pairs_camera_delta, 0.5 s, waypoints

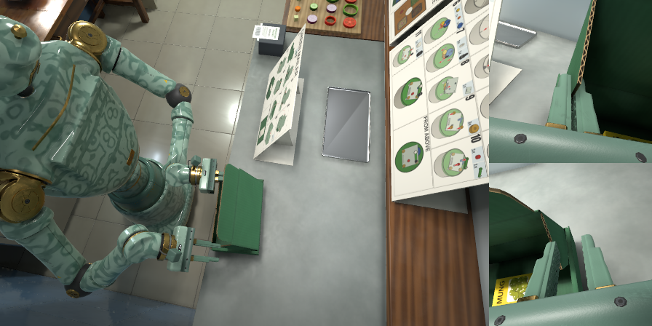R -83 251 748, 88 24 40, -10 93 -35, 25. L -25 51 902, 100 7 2, -6 92 -38, 2. Base. Camera 975, -4 -37 -93

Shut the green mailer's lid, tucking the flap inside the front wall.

R: position x=+60 y=+3 z=-70 rotation rx=-2.5 ry=-10.7 rz=-23.1 grip=+20 | L: position x=+0 y=+0 z=+0 rotation rx=-0.2 ry=+0.2 rz=+0.0 grip=-2 | base forward=+0 left=+0 turn_left=+0.0
